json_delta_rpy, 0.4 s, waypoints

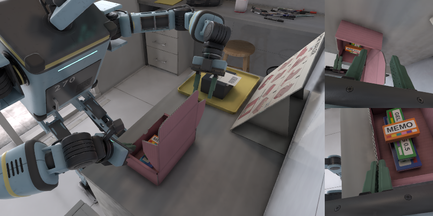R 495 -95 818, 0 71 -70, 100 0 -1, 2. L 594 184 899, 14 -60 -78, 98 18 3, 44. Base. Camera 851 -364 1372, -47 58 -67, 80 60 -4

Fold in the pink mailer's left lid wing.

{"right": {"position": {"x": 1.0, "y": -0.4, "z": -0.9}, "rotation": {"roll": -0.1, "pitch": 0.0, "yaw": -0.2}, "grip": 0.00}, "left": {"position": {"x": 84.0, "y": -12.3, "z": 0.0}, "rotation": {"roll": -15.3, "pitch": -0.3, "yaw": 3.2}, "grip": 0.36}, "base": {"forward": 0.0, "left": -0.2, "turn_left": 0.0}}
